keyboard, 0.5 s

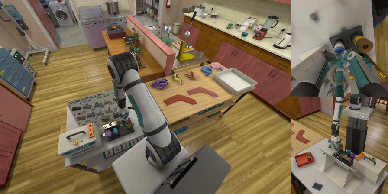R -189 868 502, -1 100 0, -80 0 -60, 7, tips 0 -11 147, 10 -3 146, 7 9 147, -7 10 147, -12 -4 147. Base. Camera 1018, 0 77 64, 100 0 0

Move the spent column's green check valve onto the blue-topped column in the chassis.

> r4 w1 x7 thumb 0 -16 10 index 18 -6 14 middle 12 17 16 ring -12 17 16 little -19 -7 16
